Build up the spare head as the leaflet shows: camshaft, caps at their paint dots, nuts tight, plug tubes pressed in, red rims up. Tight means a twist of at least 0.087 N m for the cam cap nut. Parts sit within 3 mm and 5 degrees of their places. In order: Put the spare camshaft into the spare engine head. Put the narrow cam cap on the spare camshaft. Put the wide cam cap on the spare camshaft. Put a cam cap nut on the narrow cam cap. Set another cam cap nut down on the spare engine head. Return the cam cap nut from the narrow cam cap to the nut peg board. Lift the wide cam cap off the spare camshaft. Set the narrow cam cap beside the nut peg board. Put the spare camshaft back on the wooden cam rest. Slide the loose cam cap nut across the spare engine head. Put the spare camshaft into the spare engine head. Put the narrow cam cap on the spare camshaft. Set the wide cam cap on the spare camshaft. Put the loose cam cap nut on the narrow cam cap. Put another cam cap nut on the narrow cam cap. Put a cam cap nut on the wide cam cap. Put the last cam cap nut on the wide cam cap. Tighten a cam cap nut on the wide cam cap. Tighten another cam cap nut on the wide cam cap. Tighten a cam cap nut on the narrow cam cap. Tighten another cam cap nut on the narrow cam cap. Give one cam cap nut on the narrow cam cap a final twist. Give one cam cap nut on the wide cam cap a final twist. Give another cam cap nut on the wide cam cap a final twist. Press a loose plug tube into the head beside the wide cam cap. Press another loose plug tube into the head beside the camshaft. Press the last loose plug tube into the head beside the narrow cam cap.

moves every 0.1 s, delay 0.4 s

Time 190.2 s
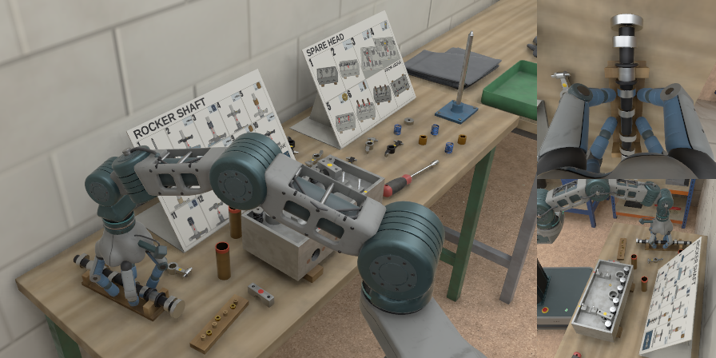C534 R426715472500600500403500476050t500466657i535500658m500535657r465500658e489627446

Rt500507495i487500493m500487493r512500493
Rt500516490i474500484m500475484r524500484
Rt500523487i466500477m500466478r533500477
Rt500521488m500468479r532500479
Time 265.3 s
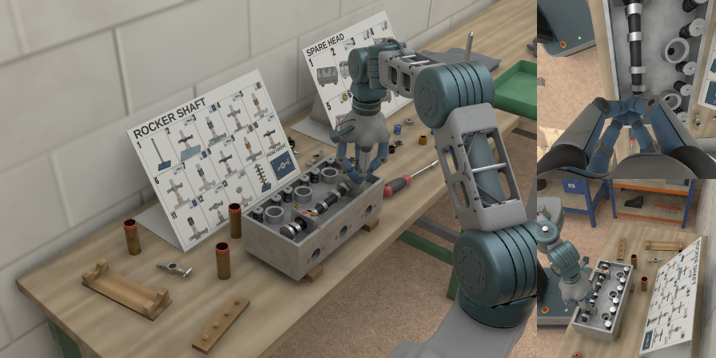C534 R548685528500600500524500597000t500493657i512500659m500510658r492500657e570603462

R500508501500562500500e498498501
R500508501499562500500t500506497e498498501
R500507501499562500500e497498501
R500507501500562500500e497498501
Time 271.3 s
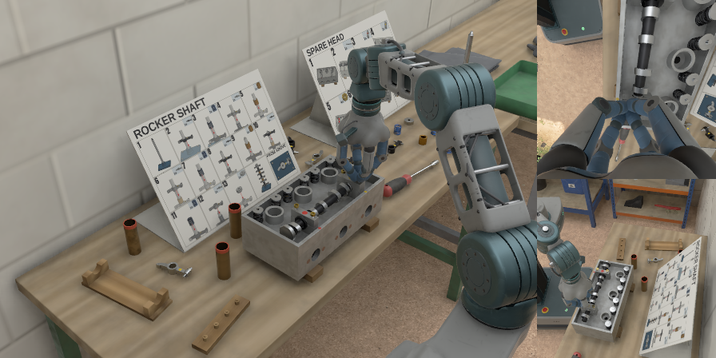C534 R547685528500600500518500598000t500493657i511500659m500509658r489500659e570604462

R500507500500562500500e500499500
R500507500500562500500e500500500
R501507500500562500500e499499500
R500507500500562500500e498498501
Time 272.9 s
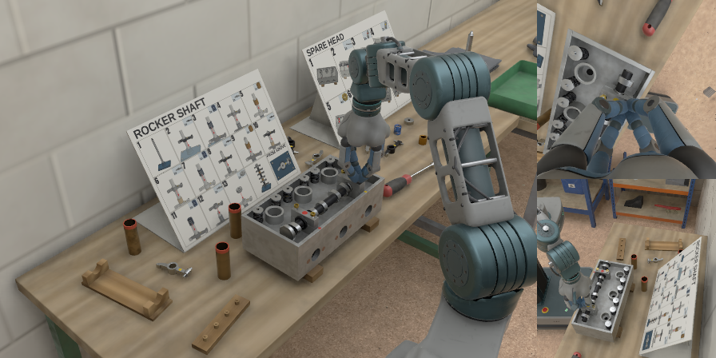C534 R547684528500600500549500413000t500493658i511500659m500509658r488500659e567599462

R501500500500440500500t500509495i484500491m500487492r516500491
R500500500500439500500t500510495i483500491m500486492r518500490
R499500500500439500500t500511494i482500490m500485491r519500489e503505501
R500500500500439500500i480500489m500484491r520500489
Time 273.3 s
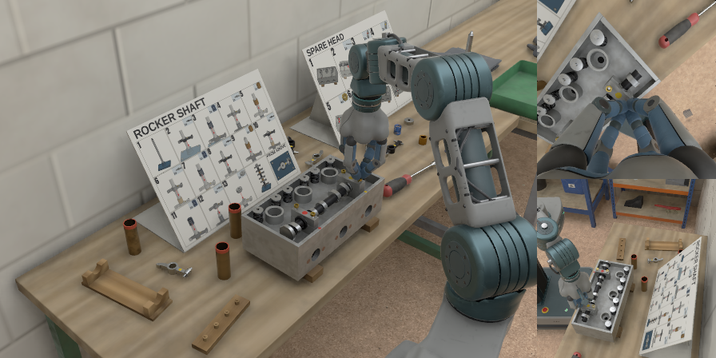C534 R548682528499600500593501462000t500492658i512500659m500509658r488500660e568600461

R501500500500439500500t500511494
R500501500500440500500
R500501500500440500500e503506500
R500500500500439500500
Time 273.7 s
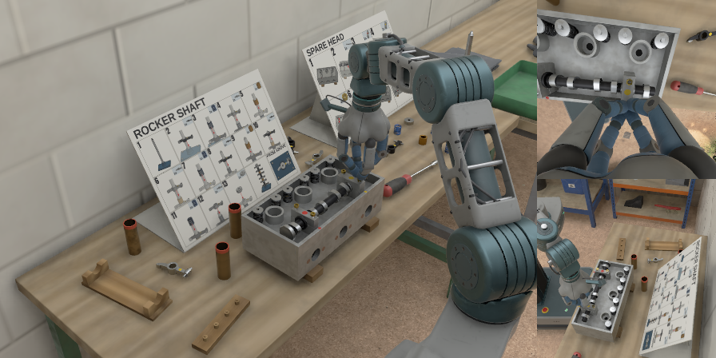C534 R548682528500600500592500539000t500493658i512500659m500508658r488500659e569601461

R500500500500439500500
R499500500500440500500
R500500500500440500500e501504501
R500500500500439500500
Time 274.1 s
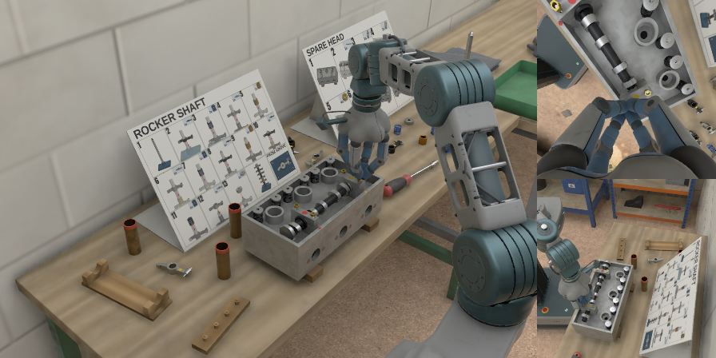C534 R548682528500600500515500599000t500493658i512500659m500508658r488500659e570603461

R500500500500439500500
R499500500500439500500e501504500
R500500500500440499500
R500500500500440500500
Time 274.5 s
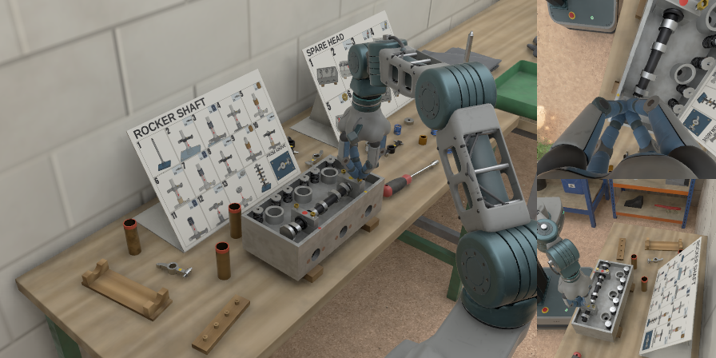C534 R548683528500600500441500581000t500493658i512500659m500508658r488500659e570604461

R499500500500439500500
R500500500500439500500e502504498
R500500500501439500500
R500500499500439500500
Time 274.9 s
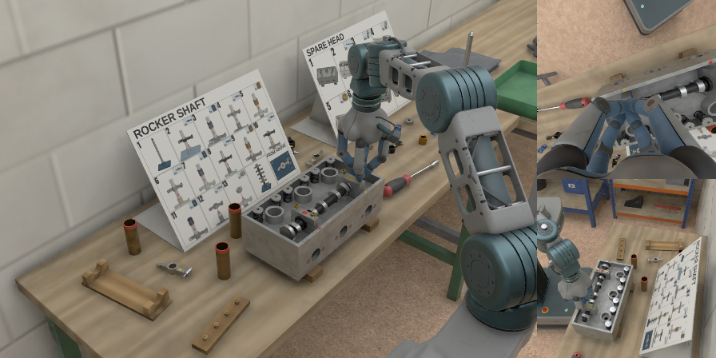C534 R548683528500600500400500505000t500493658i512500659m500508658r488500659e571605461

R499500499500440500500
R500500500500440500500e502503499
R501501500501443500500
R500508500501464500500
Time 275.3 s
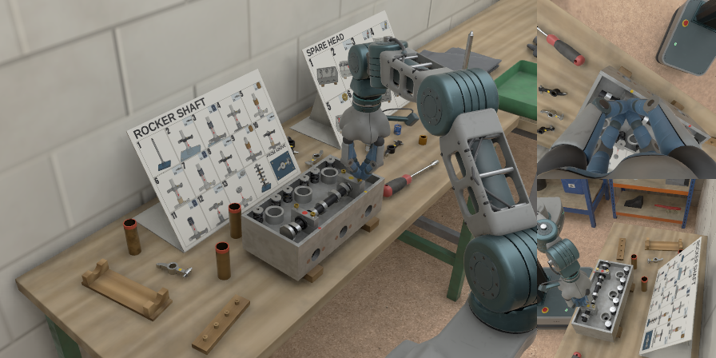C534 R547683528500600500444500417000t500493658i512500659m500508658r488500659e571606461

R499515500500491500500
R500512500500523500500
R501508500500548500500t500509495i484500491m500488493r516500491e499502502
R500508500499559500500t500506497i488500494m500492496r512500494e499503502
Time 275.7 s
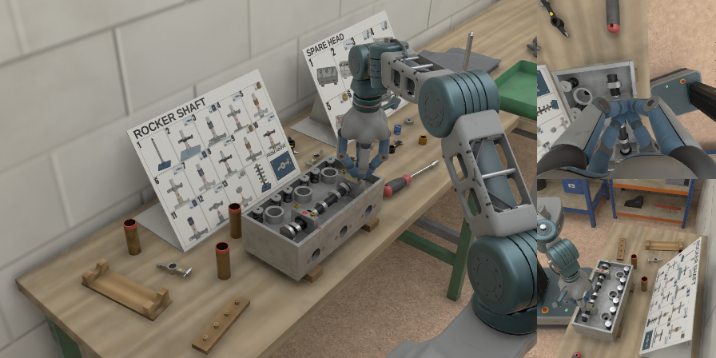C534 R548684528500600501504501400000t500493658i512500659m500508658r488500659e572607461

R500508500499562500500e498502503
R500508500499562500500e498500502
R500508500499562500500e499502502
R500508500499562500500
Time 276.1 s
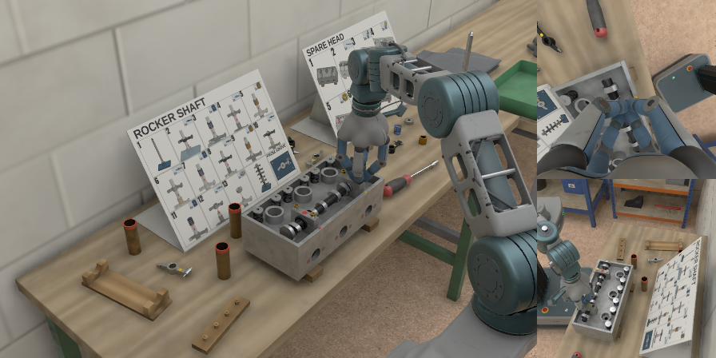C534 R547685528500600501442501419000t500492658i512500659m500507657r489500659e571607461

R500508500499562500500
R500508500499562500500
R500507500499562500500
R500507500499562500500e500503502
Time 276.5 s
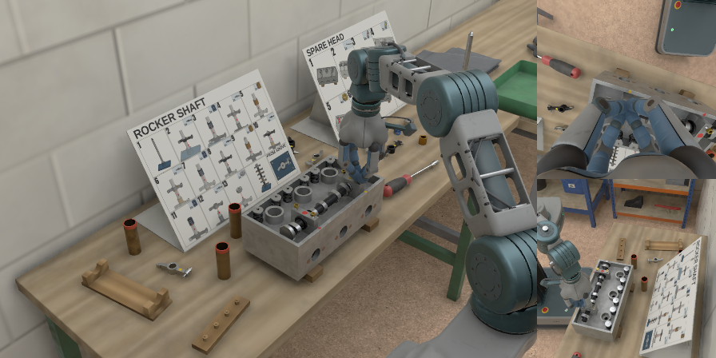C534 R547685528500600501401500484000t500492658i512500659m500507657r490500659e571606461

R500507500499562500500
R500507500499561500500
R500507500499561500500
R500507500500562500500
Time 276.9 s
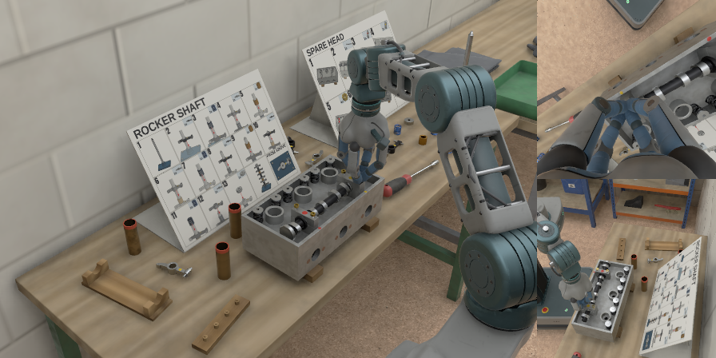C534 R547685528501600500426500568000t500493657i510500658m500508657r490500659e570605462

R500507500500562500500e500500501
R500507500500562500500
R500507501500562501500
R500507501500562501500
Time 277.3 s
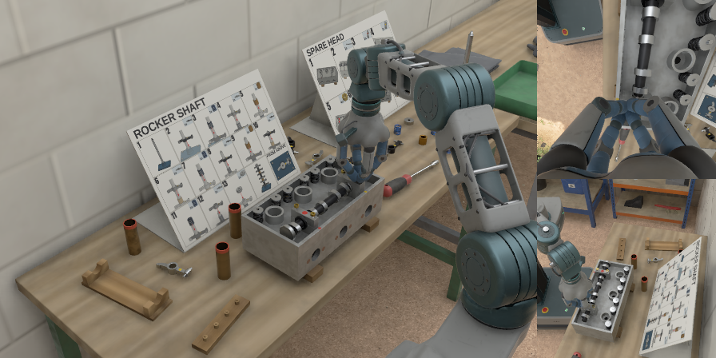C534 R547685528500600500518500598000t500493657i510500659m500508657r490500659e569603462

R500507501499562500500
R500507500499562500500e498500502
R500507500500562500500e500501500
R501507500500562500500
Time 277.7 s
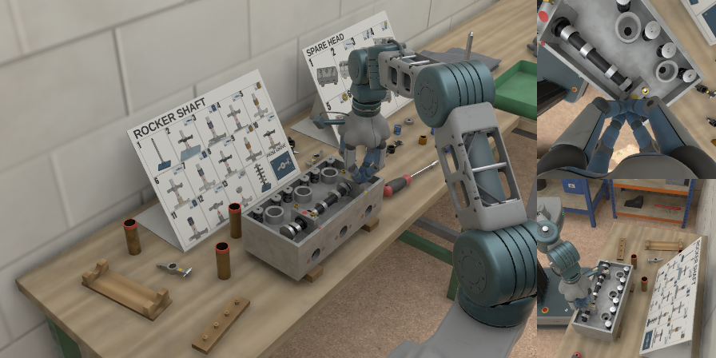C534 R547685528499600501582500557000t500493657i510500659m500508657r489500659e569602462

R500507500499562500500
R500507500499562500500
R500507500500557500500
R500507500500537500500
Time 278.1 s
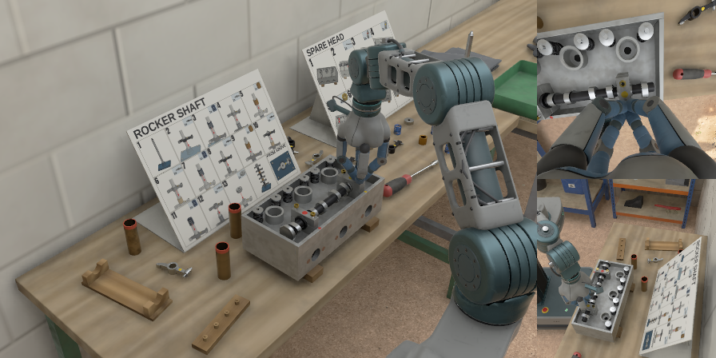C534 R547685528499600501596501471000t500493658i510500659m500508657r489500659e569601462

hold
hold
R500507500499501500500
hold
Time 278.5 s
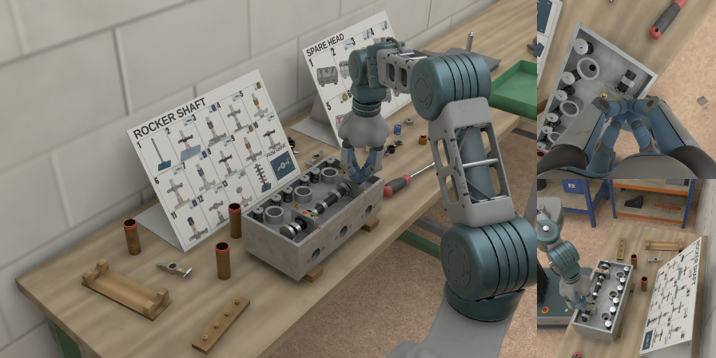C534 R547685528500600501550501413000t500492658i511500659m500508657r490500659e567599462

hold
R500499500e502502499
R500492500500496500500e503501498
R501492500500476500500e503500498
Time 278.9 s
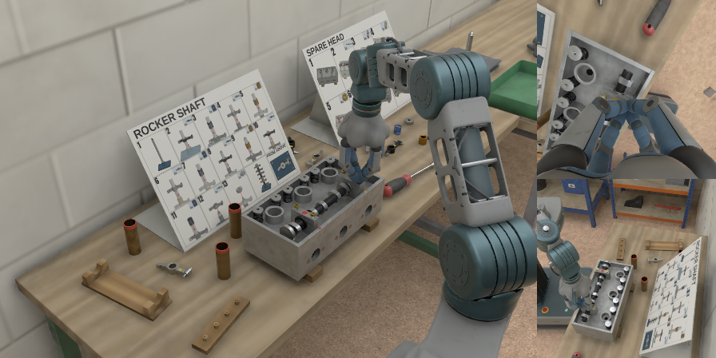C534 R547685528499600501548501412000t500492658i510500659m500508657r490500659e567599462

R500495500500453500500t500508496i487500493m500490495r513500493e502501500
R500499500500442500500i486500492m500489494r514500492e503504502
R500500500500440500500t500509495i484500491m500487493r516500491
R501500500500439500500t500510495i483500491r517500491
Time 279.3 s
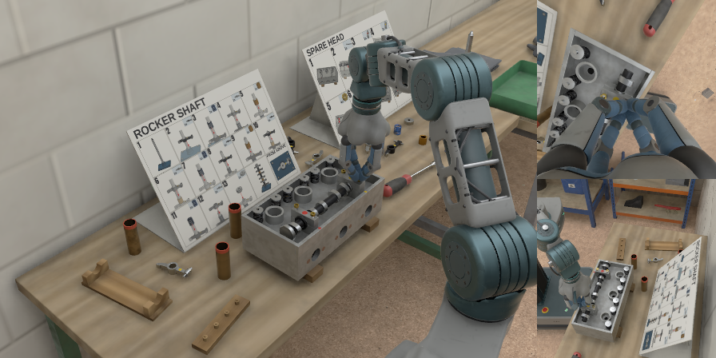C534 R548683528499600501568501426000t500492658i512500659m500509658r489500659e568599461

R500500500500439500500t500511494i482500490m500485492r518500490
R500501500500439500500t500512494i481500489m500484491r519500489e503505500
R500500500500439500500r520500489
R500500500500440500500
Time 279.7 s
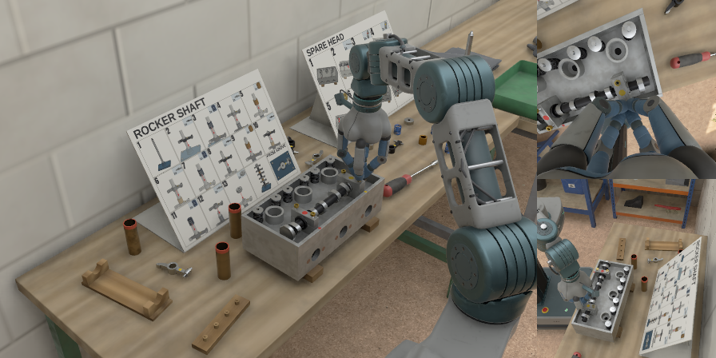C534 R548683528499600500600501495000t500492658i512500659m500509658r488500659e569601461

R499500500500440500500
R499500500500439500500t500512493m500484490e502505500
R500500500500439500500
R501501500500440500500
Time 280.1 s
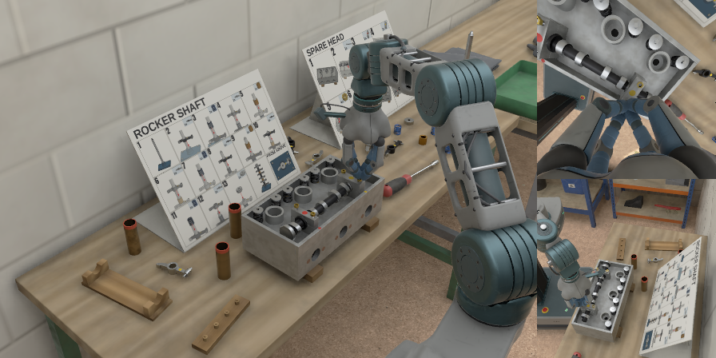C534 R548683528500600500557500582000t500492658i512500659m500508658r489500659e570602461

R500500500500440500500i480500489
R500500500500439500500e502506500
R500500500500439500500
R500500500500439500500
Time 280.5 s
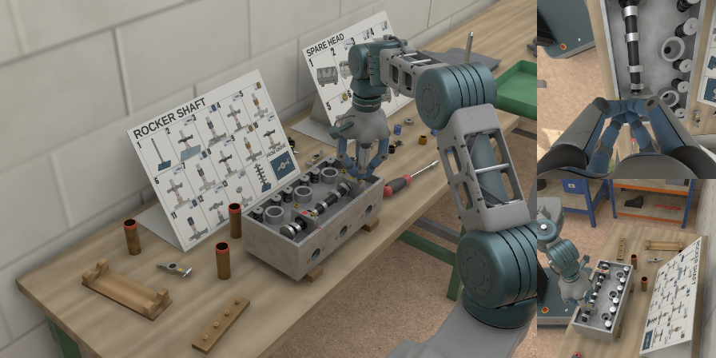C534 R548683528500600500482500598000t500492658i512500659m500508658r489500659e570603461

R499500500500439499500
R499500500500440499500
R499500499500440500500e501503499
R500500500500439500500
